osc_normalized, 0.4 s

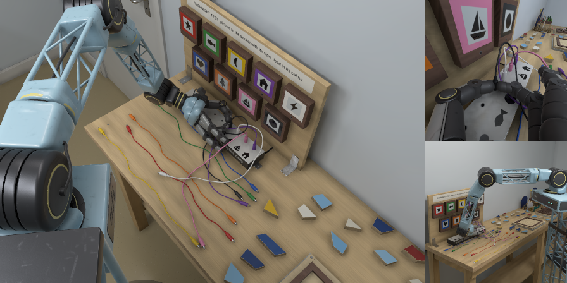R 588 -435 63, -38 -87 -31, -91 41 0, 3, tips 0 -15 159, 30 95 176, 0 11 161, -30 96 176. Base. Camera -302 -284 1156, 60 -6 -80, -10 -99 0

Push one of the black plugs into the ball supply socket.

[-0.005, -0.007, 0.018, -0.015, 0.008, 0.000, 0.74, 0.000, -0.154, 0.064, 0.000, 0.151, -0.099, 0.000, 0.227, 0.111, 0.000, 0.134, -0.094, 0.000, 0.000, 0.000]
